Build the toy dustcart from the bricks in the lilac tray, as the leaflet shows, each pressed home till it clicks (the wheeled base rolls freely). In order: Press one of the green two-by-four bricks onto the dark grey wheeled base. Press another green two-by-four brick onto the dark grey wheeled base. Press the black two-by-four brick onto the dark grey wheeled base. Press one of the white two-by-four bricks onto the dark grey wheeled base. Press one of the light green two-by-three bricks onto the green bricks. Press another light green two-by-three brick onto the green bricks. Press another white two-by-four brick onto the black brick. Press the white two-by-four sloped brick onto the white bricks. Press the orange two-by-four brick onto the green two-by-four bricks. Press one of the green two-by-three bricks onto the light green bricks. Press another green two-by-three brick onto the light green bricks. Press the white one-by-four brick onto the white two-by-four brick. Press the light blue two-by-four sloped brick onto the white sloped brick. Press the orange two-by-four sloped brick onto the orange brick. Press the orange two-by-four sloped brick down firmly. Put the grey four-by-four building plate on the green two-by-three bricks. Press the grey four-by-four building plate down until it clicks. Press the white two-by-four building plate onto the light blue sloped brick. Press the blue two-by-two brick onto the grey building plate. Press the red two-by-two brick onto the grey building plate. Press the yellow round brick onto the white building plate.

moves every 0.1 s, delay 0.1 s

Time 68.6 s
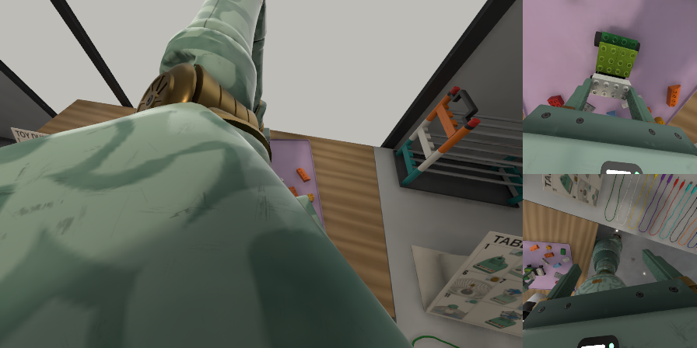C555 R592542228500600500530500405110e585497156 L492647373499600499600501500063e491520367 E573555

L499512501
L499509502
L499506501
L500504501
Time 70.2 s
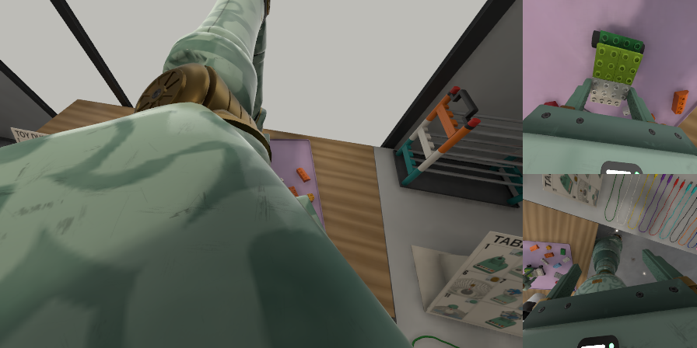C555 R592542228500600500530500405110e585497156 L492654373499600498600501500063e491527367 E573555

hold
hold
hold
hold
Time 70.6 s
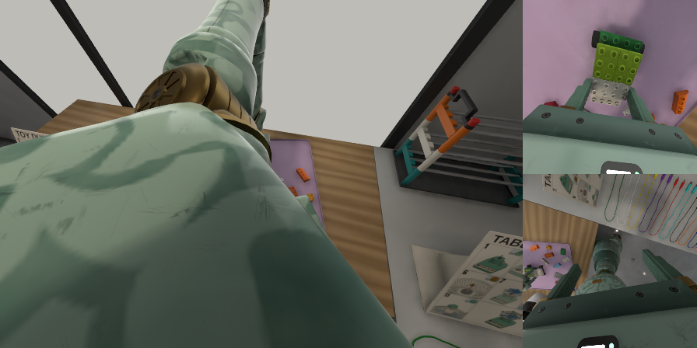C555 R592542228500600500530500405110e585497156 L492654373499600498600501500063e491527368 E573555

hold
L499499500500500500510
L500499500500500500509
L500497500
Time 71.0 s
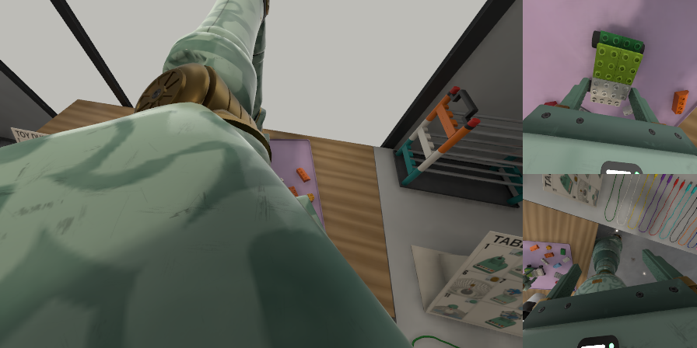C555 R592542228500600500530500405110e585497156 L492654373499600498600501500072e491527368 E573555

L500495500
L500489499
L500483499
L500476499
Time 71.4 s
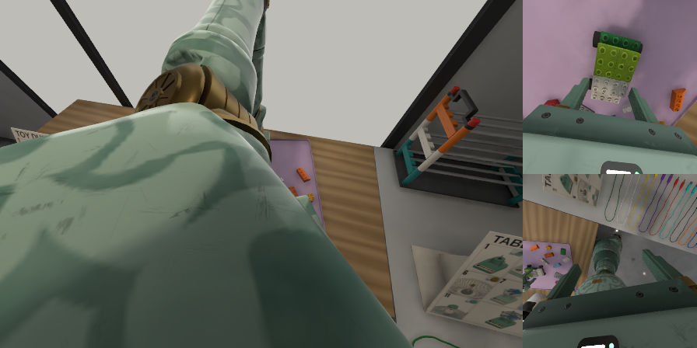C555 R592542228500600500530500405110e585497156 L492650373499600498600501500072e491524367 E573555

L500471499
L500471499
L500477499
L500487500
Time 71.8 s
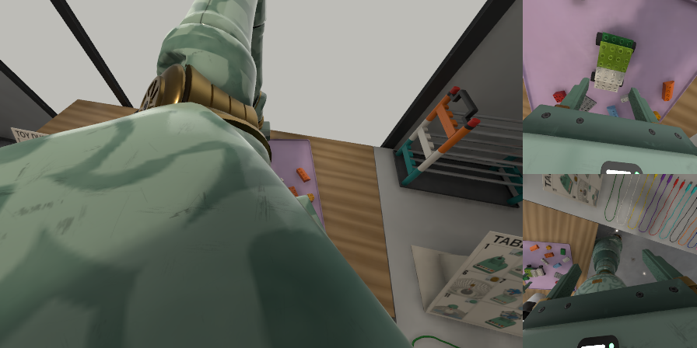C555 R592542228500600500530500405110e585497156 L492638373499600499600501500072e491513365 E573555

hold
hold
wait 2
L499499500
L498499500501498499500
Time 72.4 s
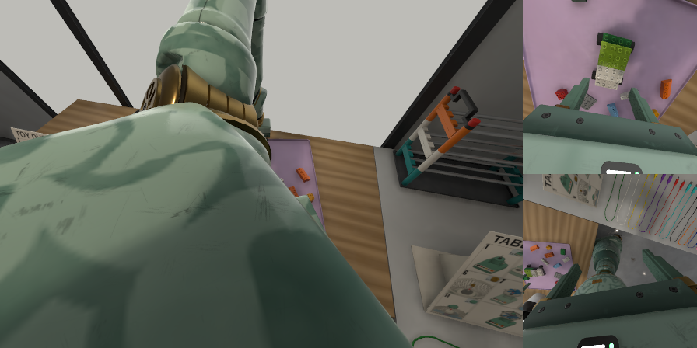C555 R592542228500600500530500405110e585497156 L492636373499600499600501500072e491510364 E573555

L497500500503496497500
L495502500504494496500
L494503499504491495500
L493505496505490495500
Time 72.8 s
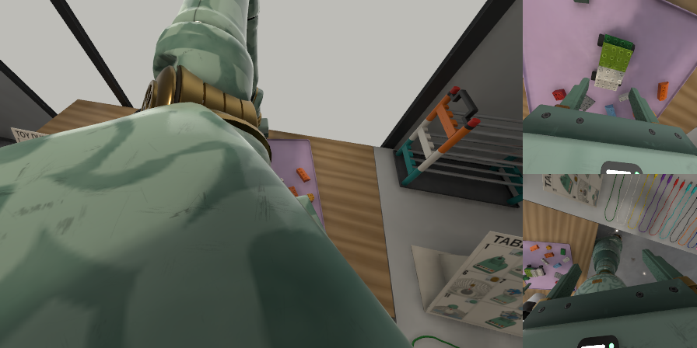C555 R592542228500600500530500405110e585497156 L490637373502600502600497506072e486510364 E573555

L493508491505489495500
L494510485504488495500e467514502
L496513479503488496500e465519501
L499516471502489497500e469525501
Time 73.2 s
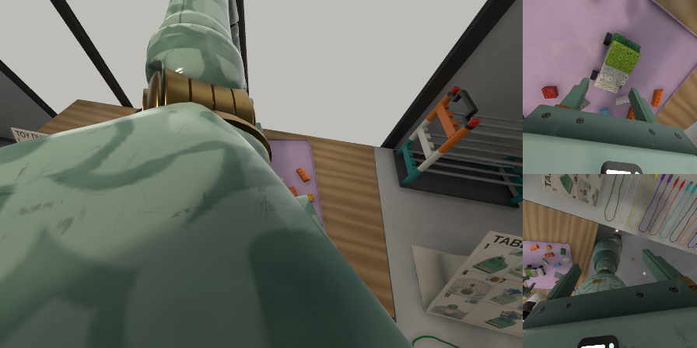C555 R593543228499600500530500405110e585498156 L488640370509599510597489522072e473514365 E573555

L503518463500490499500e474529501
L507517458498493500500e480534500
L511516453496496501500e486535500
L515512451496499502500e494535501
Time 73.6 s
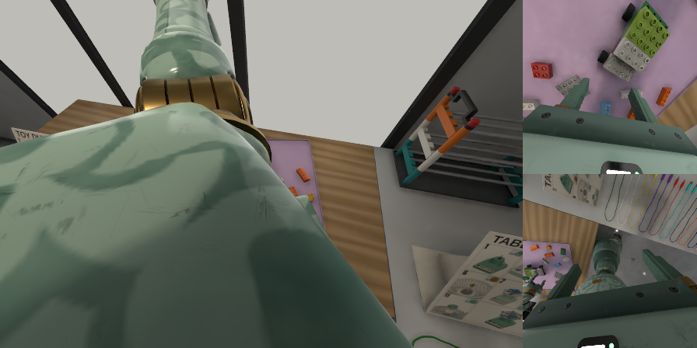C555 R593543228499600500530500405110e585498156 L489647355510599512592486536072e462527365 E573555

L517508450495502503500e500535500
L518504452495505504500
L518500456496508504500
L515497462497509504500
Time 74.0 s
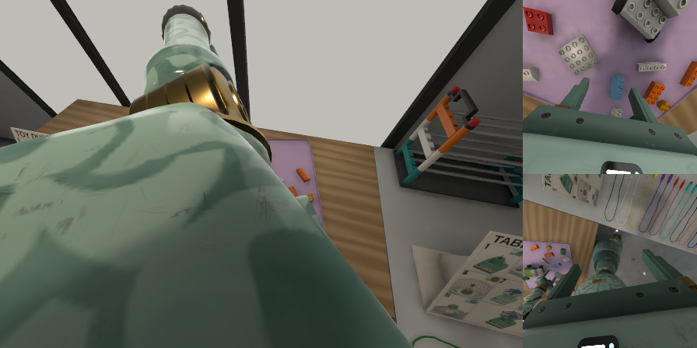C555 R592542228500600500530500405110e585497156 L496651334506600505593493535072e462541366 E573555

L513495469498509503500e516520500
L510494474498509502500e517513501
L508494480498509502500e515509501
L505496486499507502500e511508500
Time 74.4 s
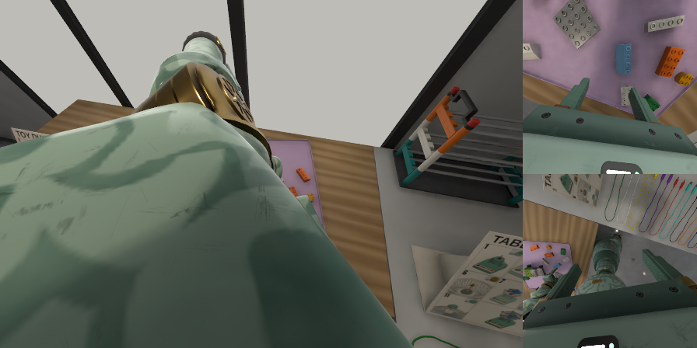C555 R593543228500600500530500405110e585497156 L502649320502600501598498522072e468551366 E573555

L503497492500504501500e507505500
L501498497
L500499499
hold
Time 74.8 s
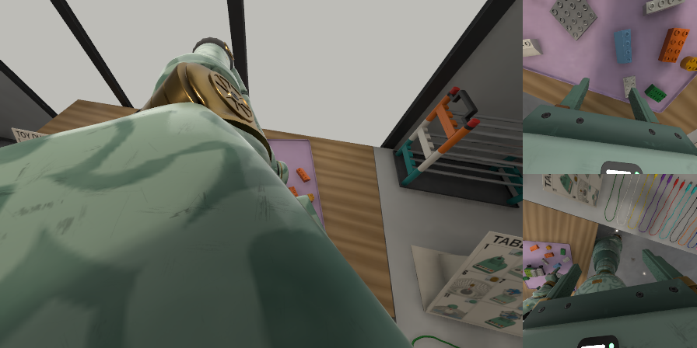C555 R593543228500600500530500405110e585498156 L503648316500600500599500515072e471553366 E573555

hold
B500500501
B498502510
B495506526
B492510543
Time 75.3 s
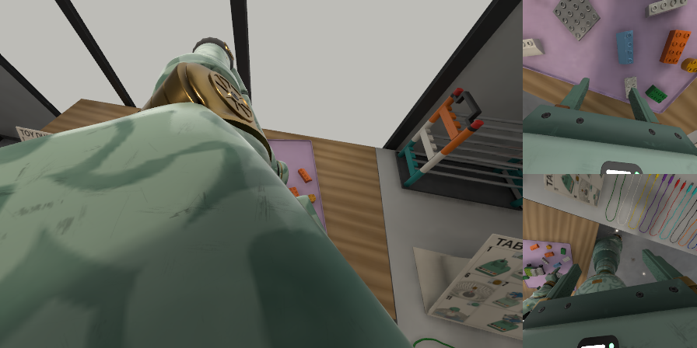C555 R592543228499600500530500405110e584498156 L503648316500600500599500515072e472553366 E573555

B490513556
B488514564
B487514566
B488513563
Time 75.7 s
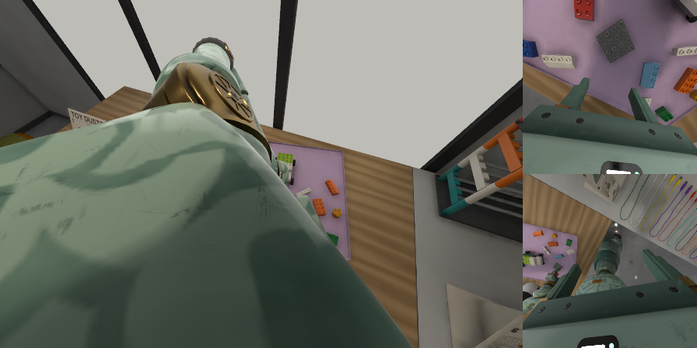C555 R592543228499600500530500405110e584498153 L503648316500600500599500515072e476553365 E573555

B490512555
B492509543
B495506526
B499502509
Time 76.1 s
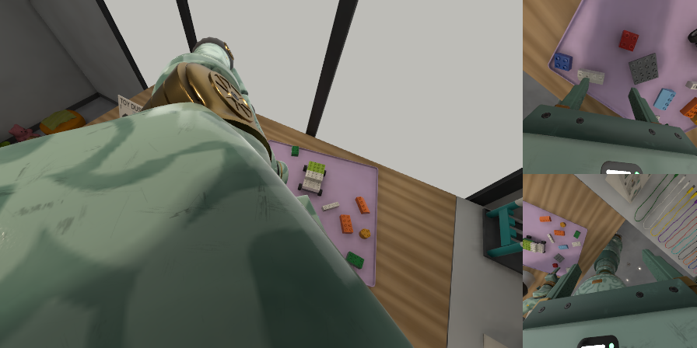C555 R593543228500600499530499405110e585497155 L503648315500600500599500515072e473553365 E573555

hold
hold
hold
hold
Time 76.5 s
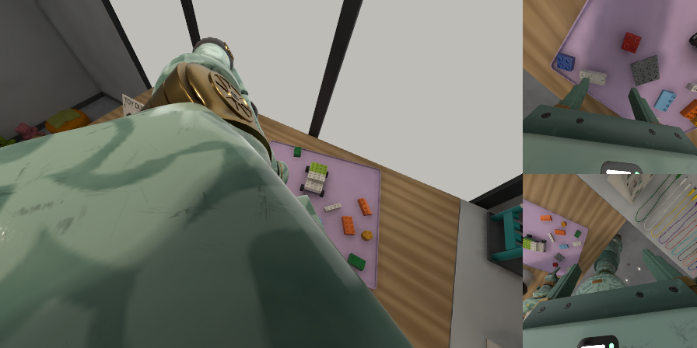C555 R593543228499600500530500405110e584498157 L503648316500600500599500515072e471553366 E573555

E495501
E476501
E446502
E420503
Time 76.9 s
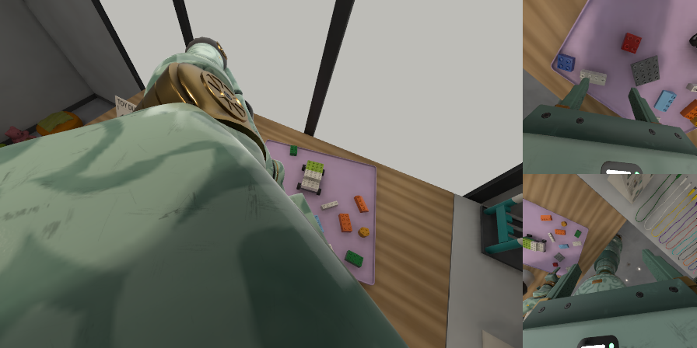C555 R593543233500600500535500406110e589497161 L499648316500600500598500521072e464553364 E570555

E410503
E423503
E452502
hold
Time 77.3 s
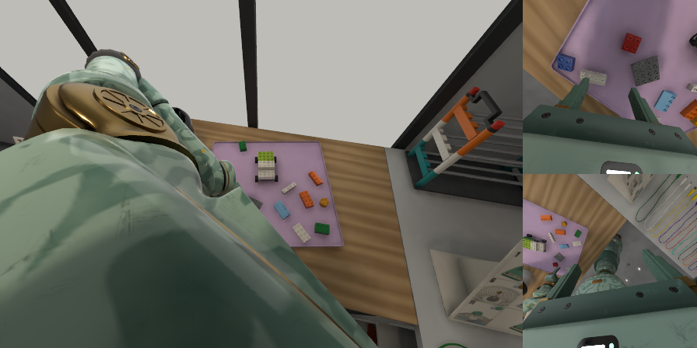C556 R587543265500600499565500424110e608497196 L470648310500600500585500553072e421553344 E550556

hold
hold
hold
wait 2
L497500495500500500504
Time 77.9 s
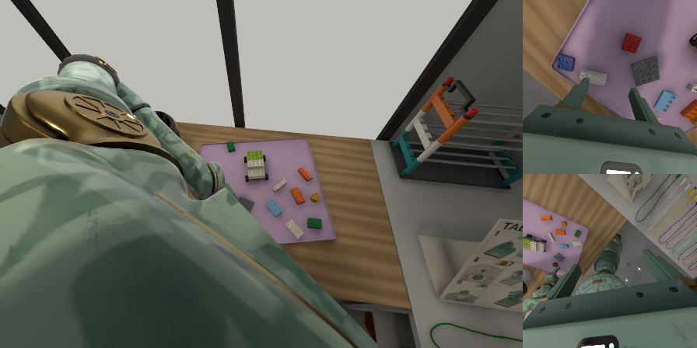C556 R585542269500600499569500427110e609497201 L467648309500600500582500557072e416553340 E547556

L493502489
L489513482
L487523478500501500500
L489525482
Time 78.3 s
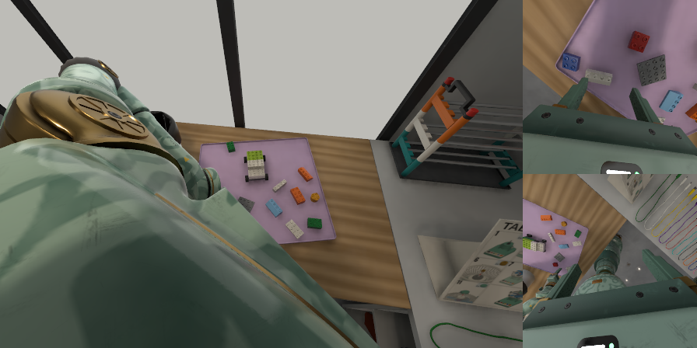C556 R585542269500600499569500427110e609497201 L464650305500600500582500557076e416555340 E547556

L494520490
L497513496
L499506499
hold
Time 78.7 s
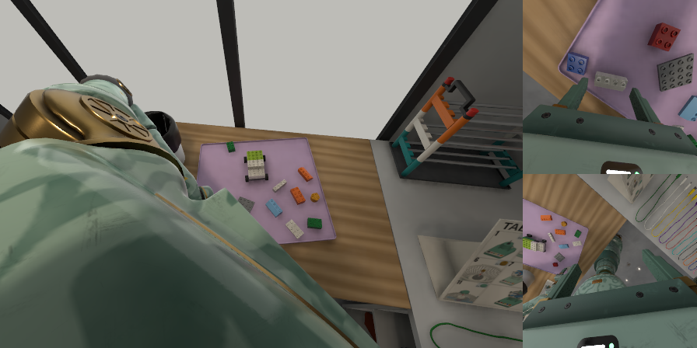C556 R585542269500600499569500427110e609497201 L461659300500600500583500556076e418562339 E547556

hold
hold
L501505500
L502510499
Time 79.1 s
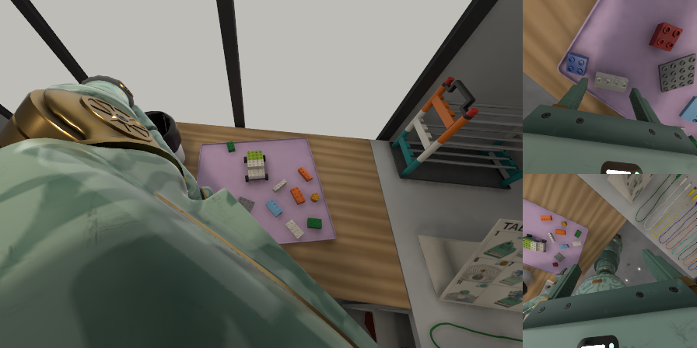C556 R585542269500600499569500427110e610497201 L461660300500600500583500556076e418562339 E547556

L501514499
L501516500
L500513500
L500507499
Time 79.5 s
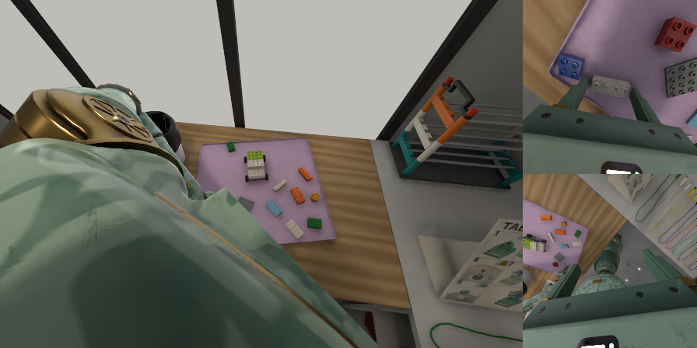C556 R585542269500600499569500427110e610497201 L462666299500600500583500556076e421566338 E547556

L500503499
hold
L500500500
hold
L500500500500500499476
hold
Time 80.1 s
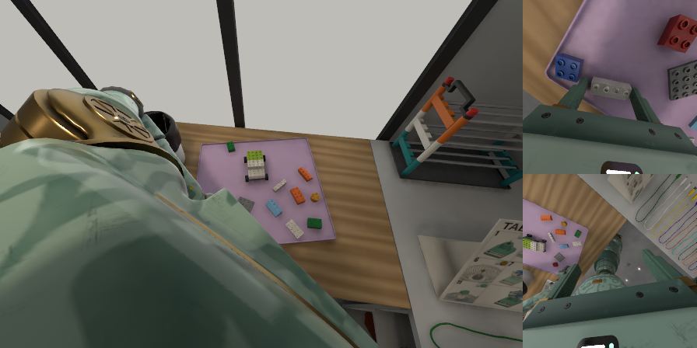C556 R585542269500600499569500427110e609497201 L461668299500600500583500556076e421567338 E547556

hold
hold
L500498500
L500492501
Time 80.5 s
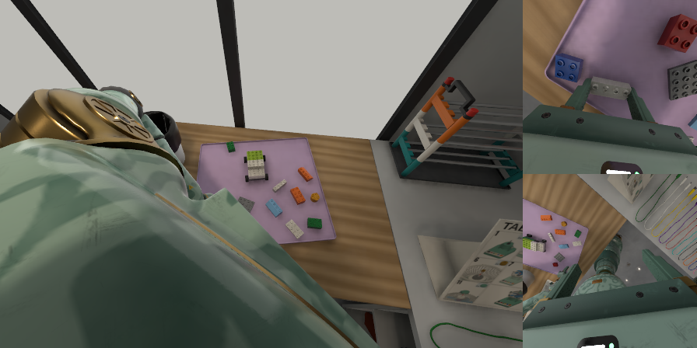C556 R585542269500600499569500427110e609497201 L461668299501600500583500556063e421567338 E547556

L502486503500501500500
L507480513500503500500
L515476525500506500500
L522475538500509501500
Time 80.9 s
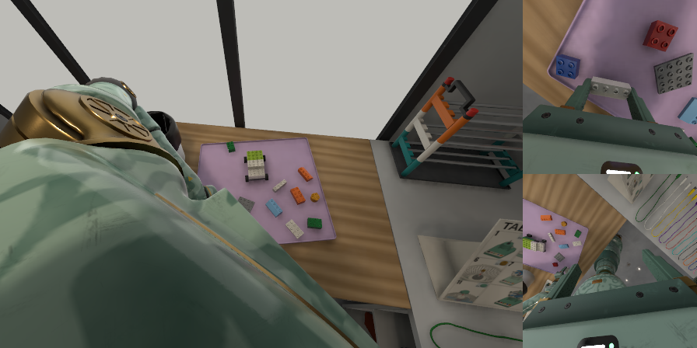C556 R585542269500600500569500427110e610497201 L464661304501600500584500554063e420563339 E547556

L527476547500512501500
L530478552500514500500
L531479552500515500500
L530480551500515500500
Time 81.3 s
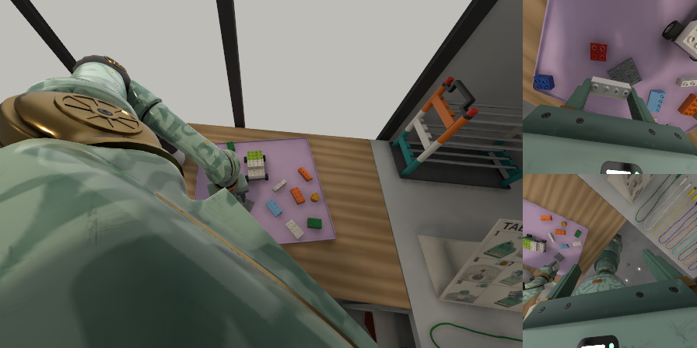C556 R585542269500600499569500427110e609497201 L475651324500600500593500537063e420554342 E547556

L531480551500515500500
L531482551500513500500e518496510
L530486550500512499500e522496511
L523496538500508499500e520502508
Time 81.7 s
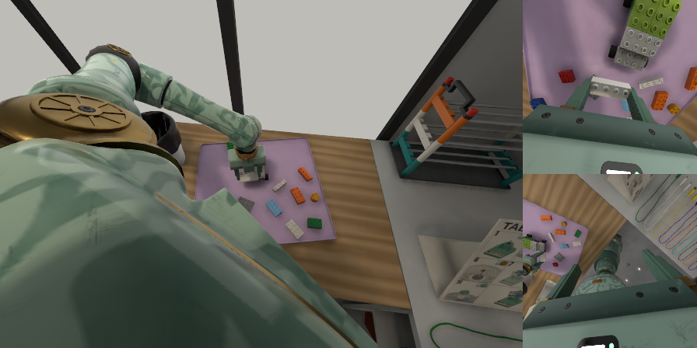C556 R585542269500600500569500427110e610497201 L489643347500600499599500517063e426552346 E547556

L514506524501505500500
L506509511
L501507503
L499504500
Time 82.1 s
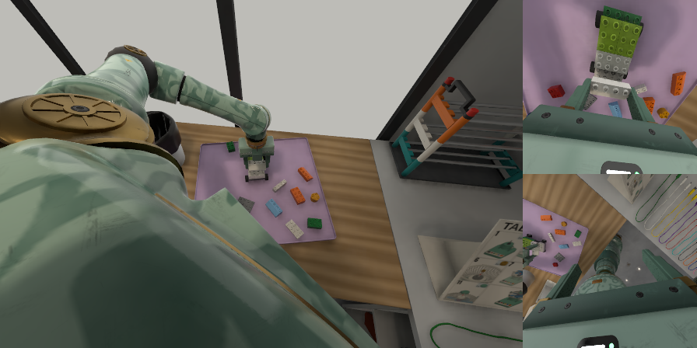C556 R585542269500600499569500427110e609497201 L494645356500600500599500510063e433553349 E547556

hold
L500500499
hold
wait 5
L498508502
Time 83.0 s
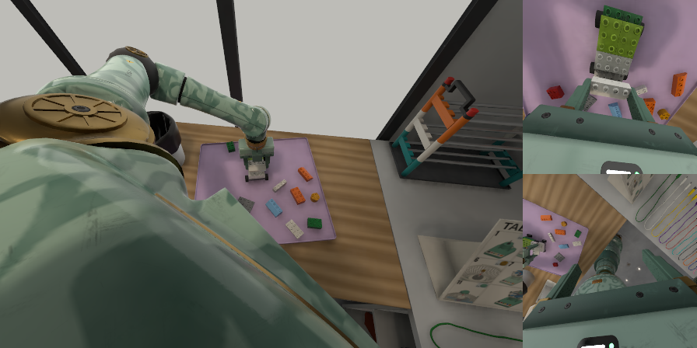C556 R585542269500600499569500427110e609497201 L494646356500600500599500510063e433554349 E547556

L497517504
L497519504
L498515503
L500509501
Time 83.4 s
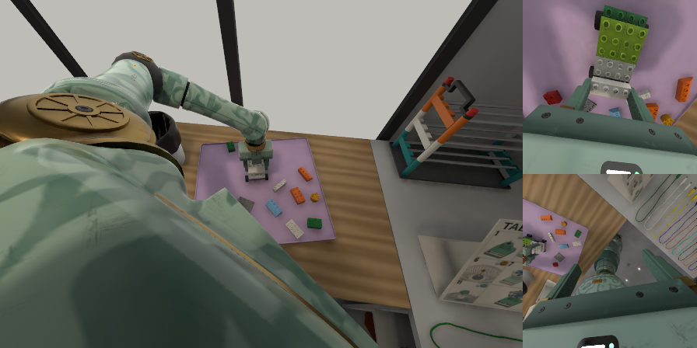C556 R585542269500600499569500427110e609497201 L493652357500600500599500510063e434556349 E547556

L500505500
hold
L499501500
L499504500
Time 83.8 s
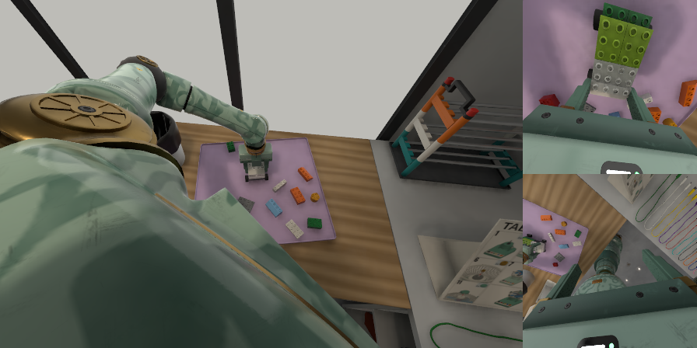C556 R585542269500600500569500427110e609497201 L493655358500600500599500510063e436558349 E547556

L499507499
L499509499
L499512499499500500500
L499512500
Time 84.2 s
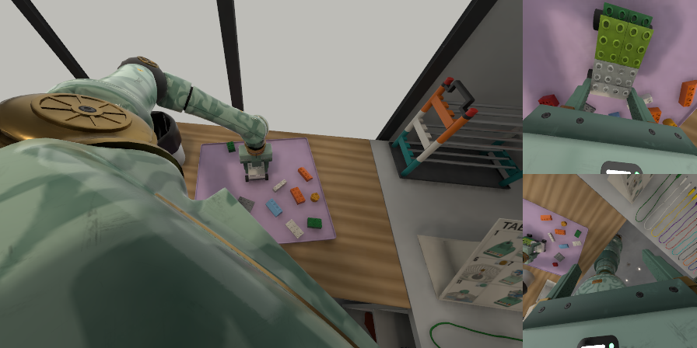C556 R585542269500600500569500427110e610497202 L493655358500600500599500510063e436558349 E547556

hold
L499506499
L499502499
L499501499
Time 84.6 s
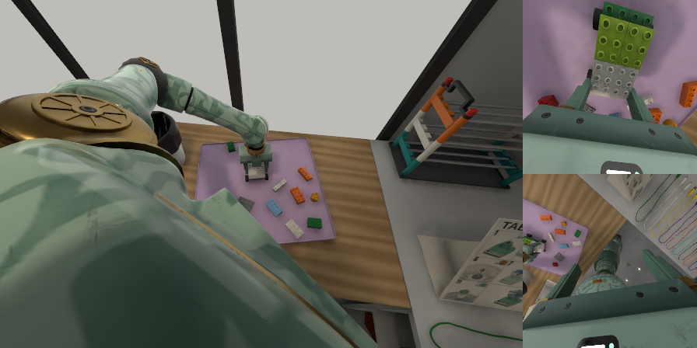C556 R585543269500600500569500427110e610497202 L493656358501600500599500510063e436558349 E547556

L500501499500500500500
hold
hold
hold
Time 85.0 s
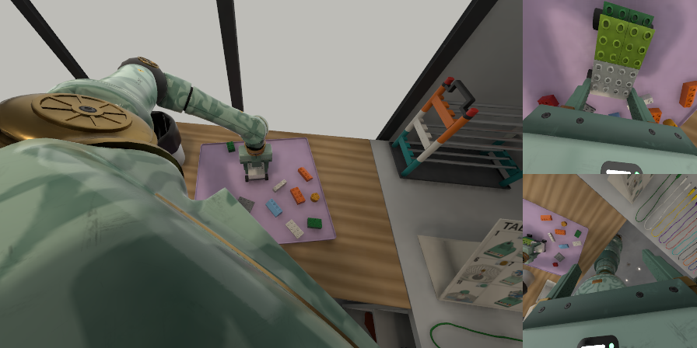C556 R585542269500600500569500427110e610497201 L493656358501600500599500511063e436558349 E547556

hold
hold
hold
L499500500500500500513
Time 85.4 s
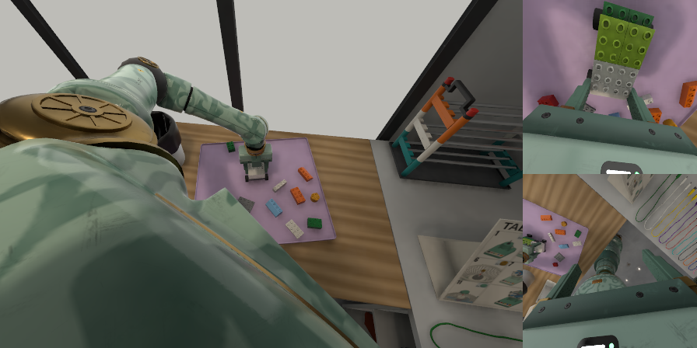C556 R585542269500600500569500427110e609497201 L493656358500600500599500511063e436558348 E547556

hold
L500498500
L500494499
L500485499
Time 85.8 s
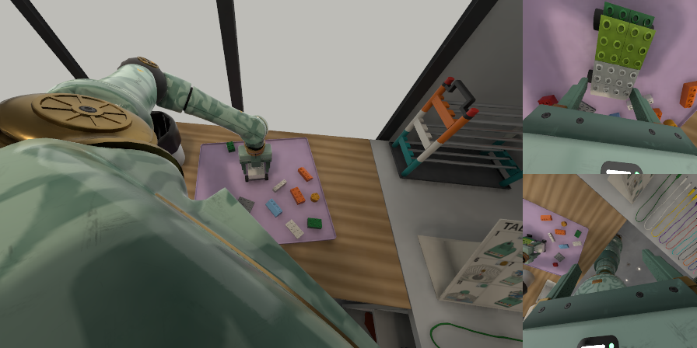C556 R585542269500600499569500427110e609497201 L493656358500600500599500511076e436558348 E547556

L501477499500501500500
L510472495500507500500
L520474489500514500500
L531487483500524500500
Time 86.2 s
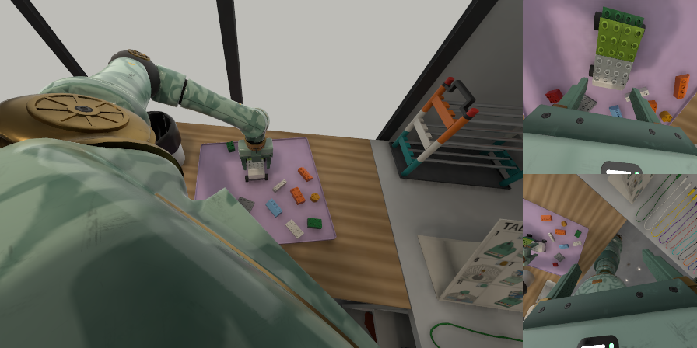C556 R585542269500600499569500427110e610497201 L495647357501600500600499506076e434554349 E547556

L538502480500533501500
L538510479500536501500
L536511480500536500500e536513502
L534512481500536500500e535512500
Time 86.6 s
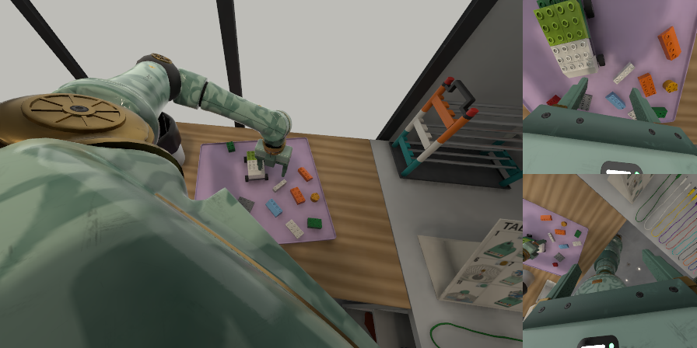C556 R585542269500600499569500427110e609497201 L509646349500600500593500463076e445558351 E547556

L535513481500536499500e536514497
L536518480500535500500e537517494
L536522480500534500500e539519490
L526522485500525499500e529517490
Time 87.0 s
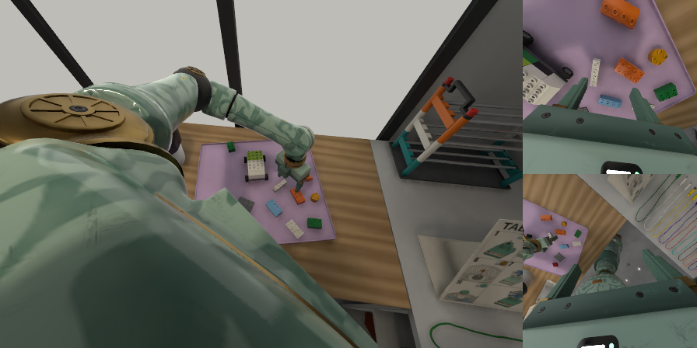C556 R585542269500600499569500427110e610497201 L525652341499600499561500420076e462565350 E547556

L513519492501513499500
L503513497
L501506500500501499500
hold
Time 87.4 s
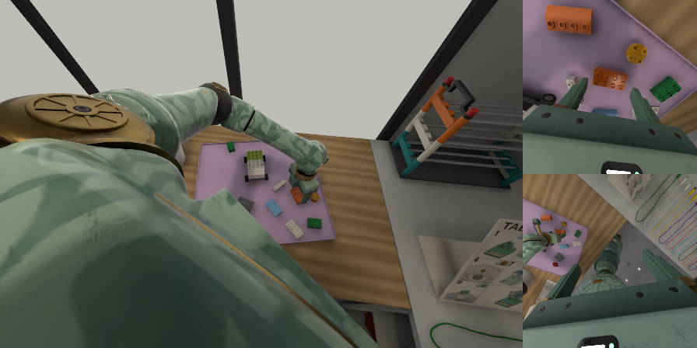C556 R585542269500600499569500427110e609497201 L532660337499600500539500408076e471570346 E547556

hold
hold
hold
L499505500
L499510500
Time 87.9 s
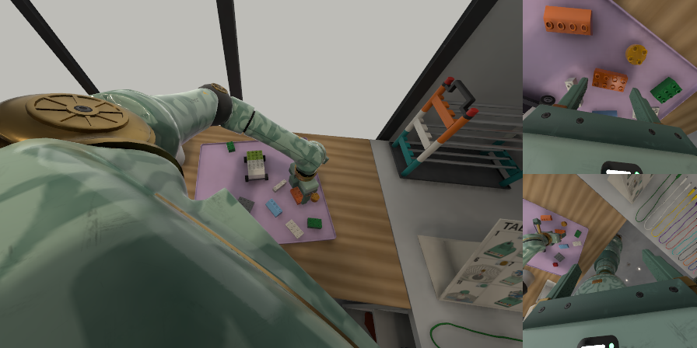C556 R585542269500600499569500427110e609497201 L532661337500600500539500408076e470571346 E547556

L499512500
L500511500
L500508500
L500505500
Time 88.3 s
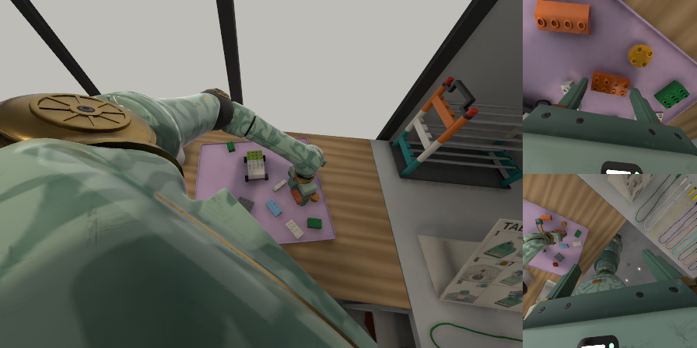C556 R585542269500600499569500427110e609497201 L532666337500600500539500408076e471573345 E547556

hold
hold
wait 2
L500500500500501500476
hold
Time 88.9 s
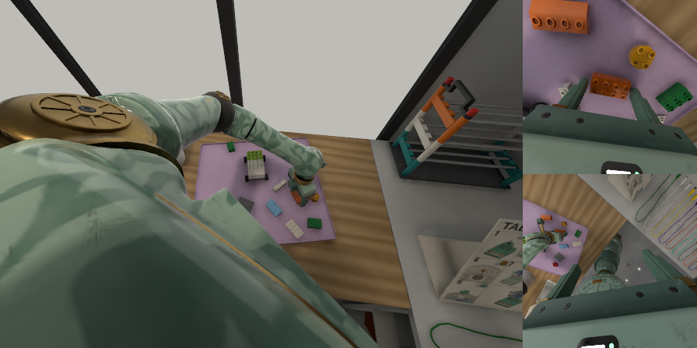C556 R585542269500600499569500427110e609497201 L532667337500600500539500408076e472574344 E547556

hold
hold
L499498500
L499493500
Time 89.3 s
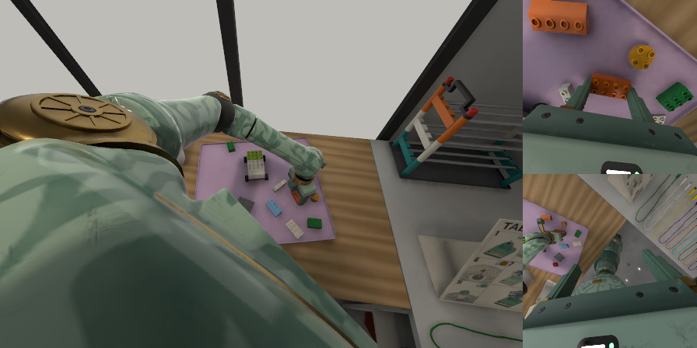C556 R585542269500600499569500427110e609497201 L532667337500600500538500408063e472574344 E547556

L499487500500499500500
L496478504500495500500
L489471512500490500500
L480470523500483500500
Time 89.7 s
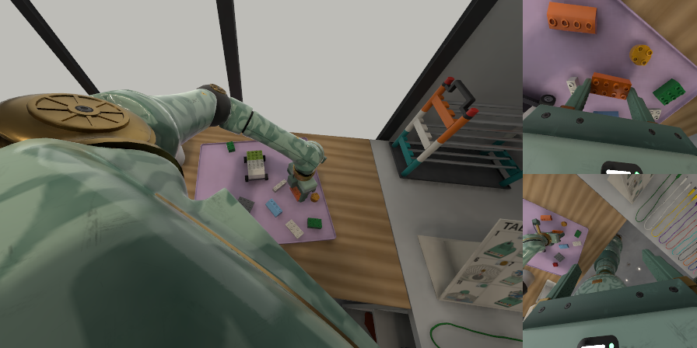C556 R585542269500600499569500427110e609497201 L531660339501600500543500410063e469571346 E547556

L471475532500476501500
L467480537499472501500
L465483539499469500500
L465485540500467500500
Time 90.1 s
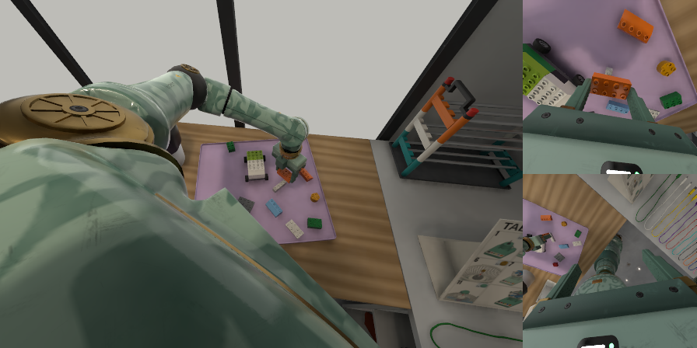C556 R585542269500600499569500427110e609497201 L518650353500600499573500431063e457563350 E547556

L466486540500466500500
L465486540500466500500
L465487539500468501500
L465491540500471501500e482487499
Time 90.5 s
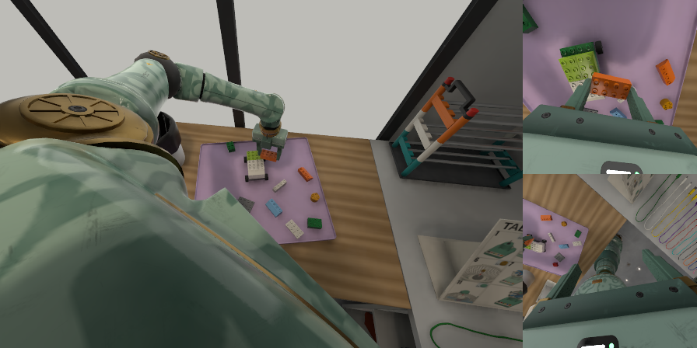C556 R585542269500600500569500427110e609497201 L503644370500600499597500476063e443556351 E547556

L466496538500475500500
L475505528501482500500
L486514516501490500500
L494513507
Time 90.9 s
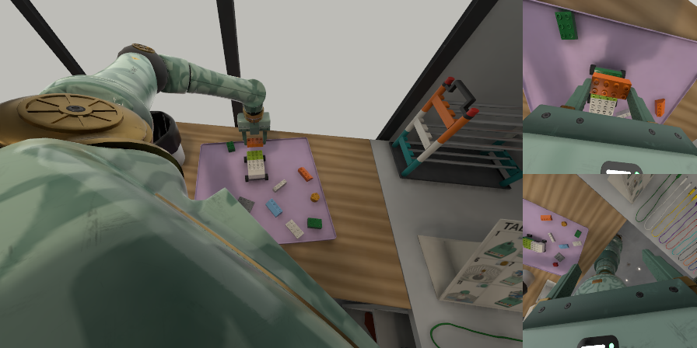C556 R585542269500600500569500427110e610497201 L491644384500600500600500509063e438553350 E547556

L499508501500499500500
hold
hold
hold
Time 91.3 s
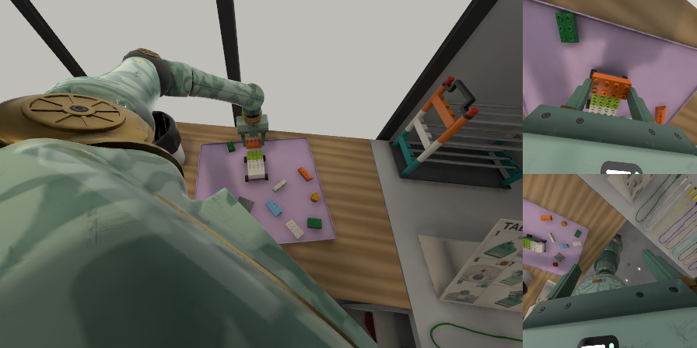C556 R585542269500600499569500427110e609497201 L490647385500600500599500511063e439555350 E547556

L500500500
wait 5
L500505499501500501500
L500511499
L500513498
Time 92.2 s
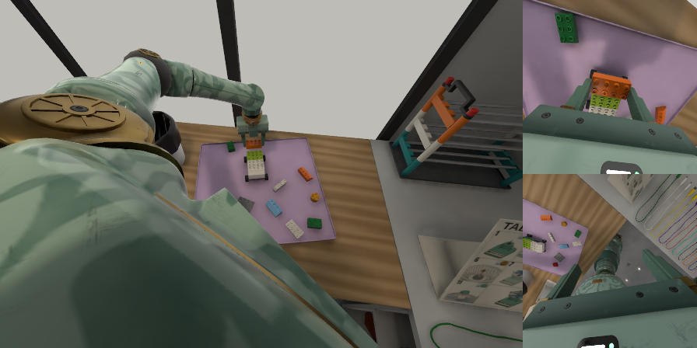C556 R585542269500600499569500427110e609497201 L490648385500600500599500511063e439556350 E547556

L500511498
L500507498
L500504499
hold
